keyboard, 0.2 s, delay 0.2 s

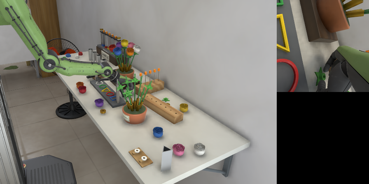R -41 647 1244, 43 87 -25, 49 1 87, 13, tips 17 27 106, 17 67 108, 7 44 74, -10 40 66. Base. Camera 1492, 1 45 89, 100 -2 0

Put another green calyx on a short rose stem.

> x3 thumb 0 4 0 index 0 -4 0
